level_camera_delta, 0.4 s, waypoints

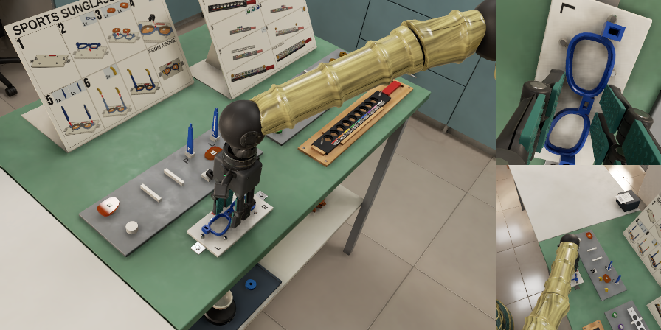R 43 772 659, -1 100 0, -76 -1 65, 37. Camera 802, 7 70 72, 100 -10 0

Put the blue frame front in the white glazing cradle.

R501510500500500500464
